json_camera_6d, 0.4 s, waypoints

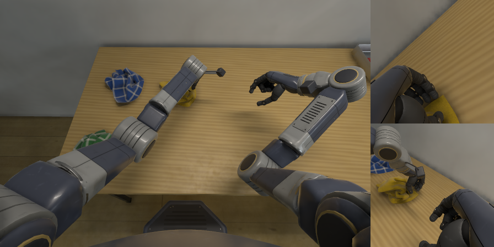R 244 -93 625, -45 47 76, -39 -87 30, 21, tips 15 21 124, 15 72 125, 6 43 75, -10 40 66, -21 39 60. L 36 -179 834, -4 48 88, -1 88 -48, 22, tips 16 -30 123, 21 -67 125, 4 -69 125, -13 -70 122, -28 -72 109. Base. Head 0 60. Camera 1479, 0 -49 -87
{"right": {"position": [0.244, -0.093, 0.625], "rotation": [-0.801, 0.161, -0.577, -0.392, -0.869, 0.303], "gripper": 0.021, "thumb": [0.015, 0.021, 0.124], "index": [0.015, 0.072, 0.125], "middle": [0.006, 0.043, 0.075], "ring": [-0.010, 0.040, 0.066], "little": [-0.021, 0.039, 0.060]}, "left": {"position": [0.036, -0.179, 0.834], "rotation": [0.999, 0.024, 0.030, -0.007, 0.878, -0.478], "gripper": 0.022, "thumb": [0.016, -0.030, 0.123], "index": [0.021, -0.067, 0.125], "middle": [0.004, -0.069, 0.125], "ring": [-0.013, -0.070, 0.122], "little": [-0.028, -0.072, 0.109]}, "base": [0.000, 0.000, 0.000], "head": [0.000, 1.050]}

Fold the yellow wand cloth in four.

{"right": {"position": [0.244, -0.093, 0.625], "rotation": [-0.801, 0.161, -0.576, -0.392, -0.868, 0.303], "gripper": 0.021, "thumb": [0.015, 0.021, 0.124], "index": [0.015, 0.072, 0.125], "middle": [0.006, 0.043, 0.075], "ring": [-0.010, 0.040, 0.066], "little": [-0.021, 0.039, 0.060]}, "left": {"position": [0.036, -0.178, 0.834], "rotation": [0.998, -0.024, 0.053, 0.046, 0.880, -0.473], "gripper": 0.030, "thumb": [0.015, -0.025, 0.125], "index": [0.021, -0.069, 0.125], "middle": [0.004, -0.069, 0.125], "ring": [-0.013, -0.071, 0.122], "little": [-0.028, -0.072, 0.109]}, "base": [0.000, 0.000, 0.000], "head": [-0.001, 1.051]}
